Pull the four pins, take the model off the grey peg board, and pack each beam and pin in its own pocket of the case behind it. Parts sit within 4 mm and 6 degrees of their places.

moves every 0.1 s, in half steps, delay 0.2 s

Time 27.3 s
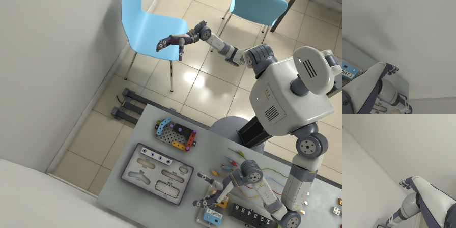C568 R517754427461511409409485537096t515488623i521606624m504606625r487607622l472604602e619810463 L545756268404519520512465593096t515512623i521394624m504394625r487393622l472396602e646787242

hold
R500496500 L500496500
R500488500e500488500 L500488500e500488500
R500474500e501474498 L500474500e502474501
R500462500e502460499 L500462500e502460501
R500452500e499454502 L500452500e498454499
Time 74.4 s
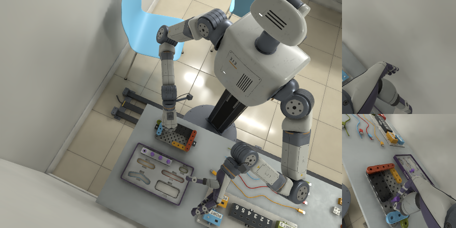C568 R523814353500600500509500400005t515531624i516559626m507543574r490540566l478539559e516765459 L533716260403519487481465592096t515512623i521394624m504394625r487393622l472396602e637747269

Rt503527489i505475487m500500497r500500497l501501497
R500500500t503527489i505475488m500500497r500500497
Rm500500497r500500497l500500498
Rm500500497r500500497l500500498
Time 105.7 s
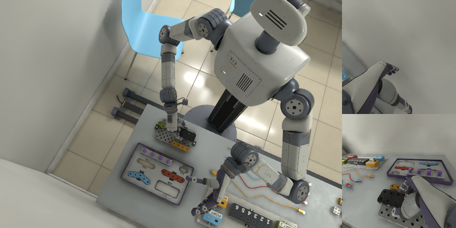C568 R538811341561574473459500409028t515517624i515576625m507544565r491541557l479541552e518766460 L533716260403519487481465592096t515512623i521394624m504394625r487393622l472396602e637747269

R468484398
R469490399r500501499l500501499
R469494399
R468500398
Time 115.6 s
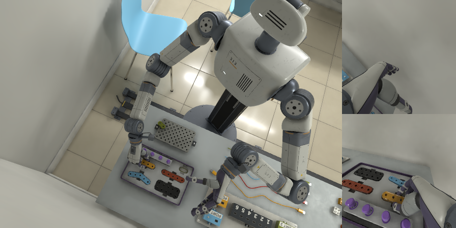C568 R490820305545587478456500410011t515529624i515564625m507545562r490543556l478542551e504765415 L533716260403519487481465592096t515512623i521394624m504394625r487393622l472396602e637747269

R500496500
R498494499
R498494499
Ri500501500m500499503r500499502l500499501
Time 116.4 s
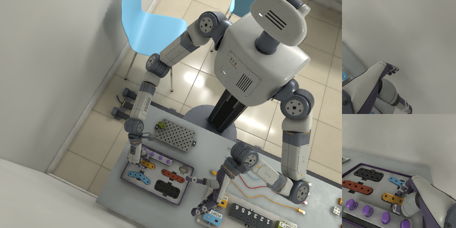C568 R490820305545587478456500410015t515526624i515568625m507544565r490540558l478541552e503765415 L533716260403519487481465592096t515512623i521394624m504394625r487393622l472396602e637747269

R502478501m500499505r500500502
R505458509500502500500m500500502r500500502l501500504
R511444525500504500500m500500502r500500502l500500502
R517440548500510500500r500500502
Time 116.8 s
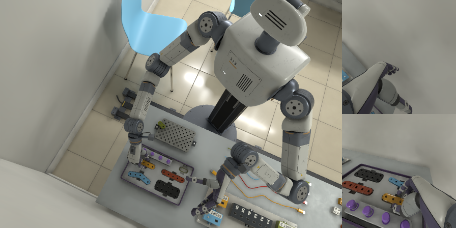C568 R490819305545587478456500410015t515526624i516569625m506543572r490540563l479539557e503764416 L533716260403519487481465592096t515512623i521394624m504394625r487393622l472396602e637747269

R530444574500514500500m500500501
R537454593500516500500t500496501i500503500
R542468603500518497500
R542484605500520497500t500497500e526490615
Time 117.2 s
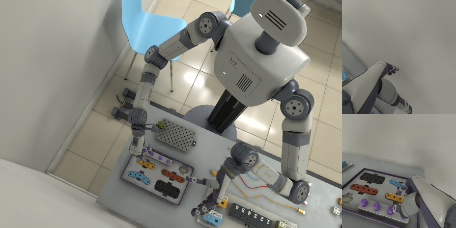C568 R492807312543587476451500413015t515526624i516569625m506543574r490540565l479539560e502764429 L533717260403519487481465592096t515512623i521394624m504394625r487393622l472396602e637747269

R544496607501520498500
R544508607500518500500
R544520604500518500500
R539532594501516498500
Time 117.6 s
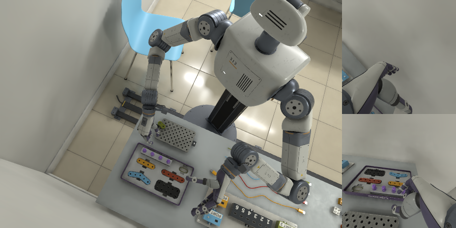C568 R502802335539587469438500421020t515522624i516571625m506543574r490540566l479539560e507762452 L533716260403519487481465592096t515512623i521394624m504394625r487393622l472396602e637747269

R533544577501514498500
R522548555500510500500
R513544529500506500500
R504532511
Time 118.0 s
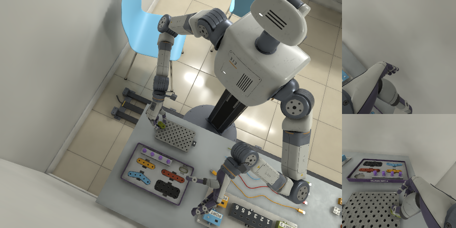C568 R509806353536587465430500428020t515522624i516571625m506543574r490540566l479539560e518759472 L533716261403519487481465592096t515512623i521394624m504394625r487393622l472396602e637747269

R500516503
hold
hold
hold
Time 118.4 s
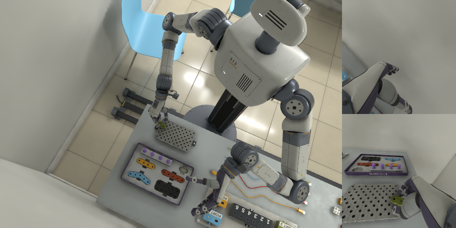C568 R511814359534587464428500431021t515522624i516571625m506543574r490540566l479539560e523759475 L533716260403519487481465592096t515512623i521394624m504394625r487393622l472396602e637747269

hold
R495512496
R492522494
R492524494
R495522496t500505500i499495500
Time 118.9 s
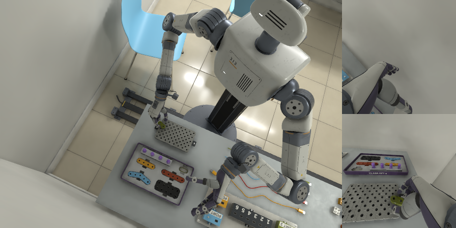C568 R510816358534587464428500431021t515522624i516571625m506543574r490540566l479539560e523759474 L533716260403519487481465592096t515512623i521394624m504394625r487393622l472396602e637747269

R498518499501500498500
R500512500t500505500i500495500
Rt500504500i500495500
Rt500503500
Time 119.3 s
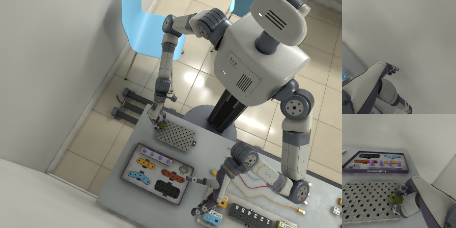C568 R510820358535587464428501431014t515526624i515568626m506543574r490540566l479539560e523761472 L533716260403519487481465592096t515512623i521394624m504394625r487393622l472396602e637747269

Rt500503500
Rt500503499i500495498
Rt500507498i501491497m500500497r500501498l500501498
Rt501509498i502490497r500500497l501500497
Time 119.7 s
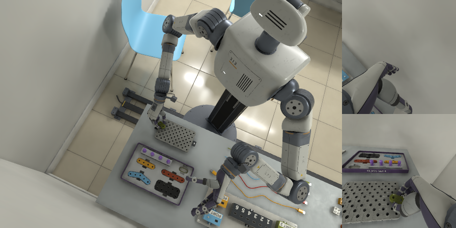C568 R510820358535587464428501431011t515528624i515565626m506543574r490540566l479539560e523761472 L533716260403519487481465592096t515512623i521394624m504394625r487393622l472396602e637747269

Rt501506499i501495499m500500497l501500497
R500492497t500504499i500497499m500500497r500500497l501500497
R501478496m500500497r500500497
R507466482499496502500m500500497l500501498
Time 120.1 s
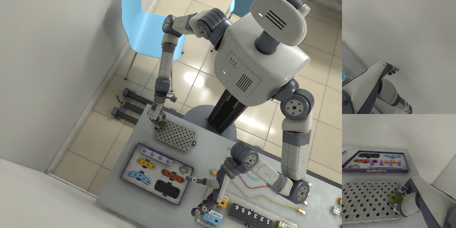C568 R510820358535587464428501431010t515528624i516564625m506543571r491540563l479539557e523761472 L533716260403519487481465592096t515512623i521394624m504394625r487393622l472396602e637747269

R519462458500492500500m500501498r499501499
R531466432500488500500
R540470411500484500500
R546480401500482500500
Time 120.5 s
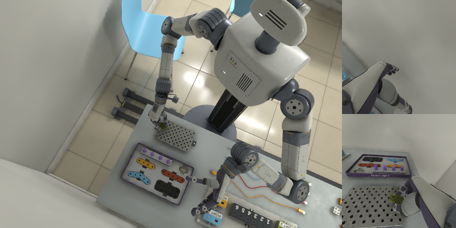C568 R512813352536587465430501429011t515528624i515564625m506544567r490541560l479540554e522762470 L533716261403519487481465592096t515512623i521394624m504394625r487393622l472396602e637747269

R550486393500480500500
R550494393500480500500
R550498393499480502500t501504499i501495499r500501499
R550504393499482502500t501506499i501494499m500500499l500501499
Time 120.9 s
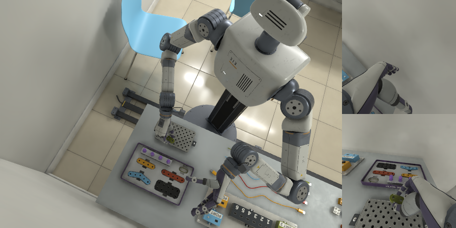C568 R522810331540587470440501420011t515528624i515564625m506544567r490541560l479540554e520771452 L533716260403519487481465592096t515512623i521394624m504394625r487393622l472396602e637747269

R550510393500482500500t501507498i501493498m500500498r500501498
R547516399500482500500t501508498i501492498m500500497r500501498l500501498
R540524411500484500500t501509498i501491498r500501498e503498409
R531530432499488502500t501510497i502490497m500501498r500501498l500500498e503496430
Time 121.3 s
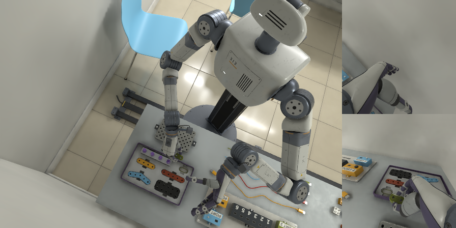C568 R532811310544587476452501412010t515529624i515564625m507544566r490542559l478541553e520776428 L533716260403519487481465592096t515512623i521394624m504394625r487393622l472396602e637747269

R518532460499494502500
R508524484498498499500t501511497i502489497
R504512495t501509498i501491498m500500499
R500502500500500500500t500505499i500495499
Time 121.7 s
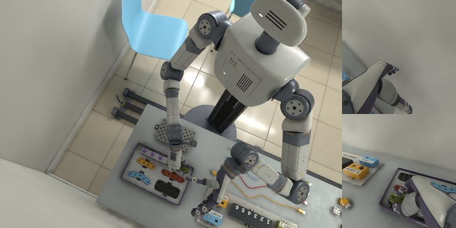C568 R538816298545587479458500409010t515529624i516563625m507545563r490543557l478541551e521776413 L533717260403519487481465592096t515512623i521394624m504394625r487393622l472396602e637747269

Rt500504499i500496499m500499501r500500501l501500501
Rm500499503r500499502l501500502
hold
Rm500500502
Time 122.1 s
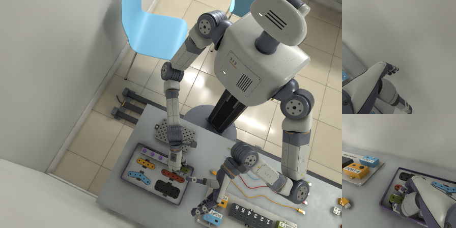C568 R538818297545587480459500409011t515528624i515564625m507545563r490543557l478541552e522776412 L533716260403519487481465592096t515512623i521394624m504394625r487393622l472396602e637747269

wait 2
R500506500500504500500
R502512501500506500500
R502514501498506499500
R502512501t500503499i500496499m500500501r500500501
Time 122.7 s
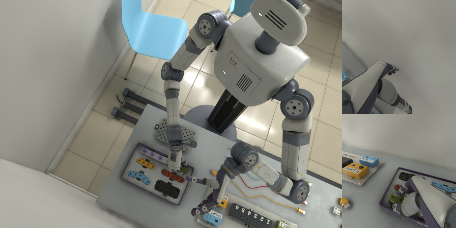C568 R538818297545587479458500409011t515528624i515564625m507544566r490542558l479541553e522776413 L533716260403519487481465592096t515512623i521394624m504394625r487393622l472396602e637747269

R500508500500502500500t500501500i500499500r500500501
R500506500t500499500i500501500m500500499r500500499
Rt500497500i500502500m500500499r500500499
R500500500
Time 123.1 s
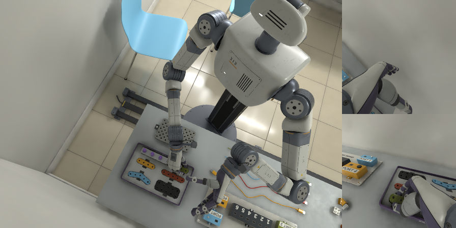C568 R538820297545586477455500411011t515529624i515565626m507544566r490542559l479541553e524777413 L533716260403519487481465592096t515512623i521394624m504394625r487393622l472396602e637747269

R498498499
R500494497t499496501
R500494497
Rt499497501
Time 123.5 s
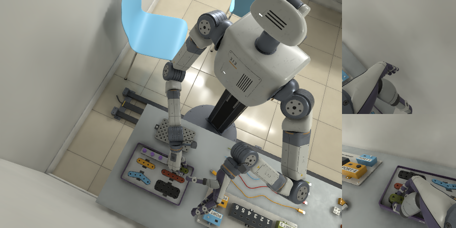C568 R538820297545587478455500411012t516528623i515567626m507544565r490542558l479541553e524777413 L533716260403519487481465592096t515512623i521394624m504394625r487393622l472396602e637747269

hold
hold
R499486502
R496470505
R487450510t500501500i500501500m500500502r500500502l500499501
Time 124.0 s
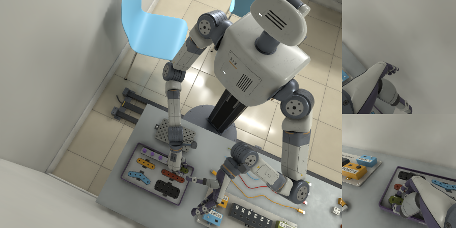C568 R538820297545587478455500411015t515525624i515567626m507544565r490542558l479541553e524777413 L533716260403519487481465592096t515512623i521394624m504394625r487393622l472396602e637747269

R476438519t500496500i500506500r500499504l500500502
R458434532t500484500i500518500m500500502r500499505l500500503
R443436546500500500500t500484500m499500506r500499505l500500503
R430444556r500499503
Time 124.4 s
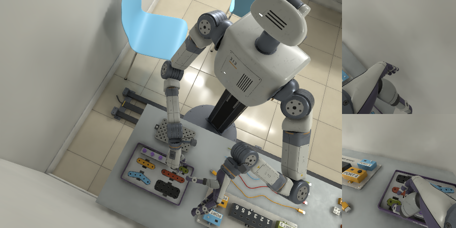C568 R536812298545587477455500411016t515525624i515568626m507544566r490542559l479541554e521776415 L533716260403519487481465592096t515512623i521394624m504394625r487393622l472396602e637747269

R423454561m500500505r500500502l500500502
R419466563
R418472564l500499501
R418478564l501498502
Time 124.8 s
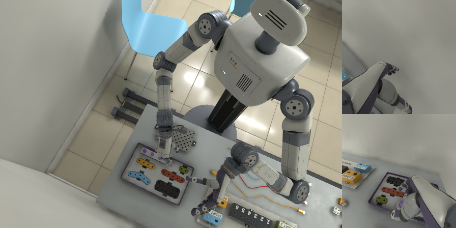C568 R524800308544587477455499411040t515509624i515585626m506544572r490540565l478541557e511771425 L533716260403519487481465592096t515512623i521394624m504394625r487393622l472396602e637747269

R418482564l500499501
R425488560l500499501
R436492549
R451496537
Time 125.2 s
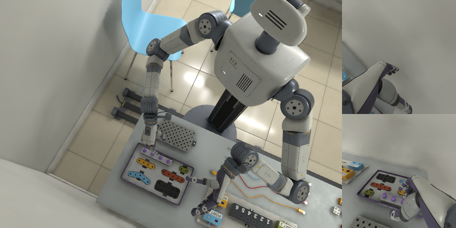C568 R505794323544587477455500411041t515508624i515585626m506544574r490541566l479539559e503763438 L533716260403519487481465592096t515512623i521394624m504394625r487393622l472396602e637747269

R465496526
R483498514
hold
hold
